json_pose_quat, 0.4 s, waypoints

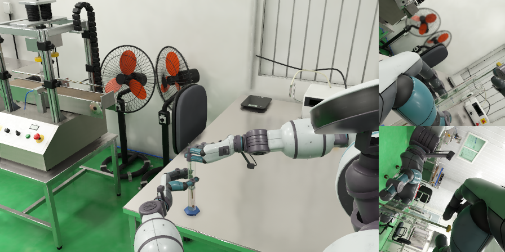R 710 -476 283, 95 -25 -19, 26 96 5, 17, tips 24 32 133, 26 84 135, 9 54 93. L 710 -471 165, -56 -83 0, -83 56 0, 25, tips 21 -34 153, 30 -80 154, 5 -81 154. Camera 168 636 957, 40 -81 -42, -90 -44 -1
{"right": {"position": [0.710, -0.476, 0.283], "rotation": [0.635, 0.117, 0.761, -0.064], "gripper": 0.017, "thumb": [0.024, 0.032, 0.133], "index": [0.026, 0.084, 0.135], "middle": [0.009, 0.054, 0.093]}, "left": {"position": [0.710, -0.471, 0.165], "rotation": [0.625, 0.333, -0.622, 0.333], "gripper": 0.025, "thumb": [0.021, -0.034, 0.153], "index": [0.030, -0.080, 0.154], "middle": [0.005, -0.081, 0.154]}}

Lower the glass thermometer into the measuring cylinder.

{"right": {"position": [0.697, -0.473, 0.282], "rotation": [0.635, 0.114, 0.761, -0.061], "gripper": 0.018, "thumb": [0.025, 0.031, 0.133], "index": [0.026, 0.085, 0.135], "middle": [0.009, 0.055, 0.092]}, "left": {"position": [0.709, -0.472, 0.165], "rotation": [0.626, 0.335, -0.623, 0.327], "gripper": 0.026, "index": [0.030, -0.081, 0.154]}}
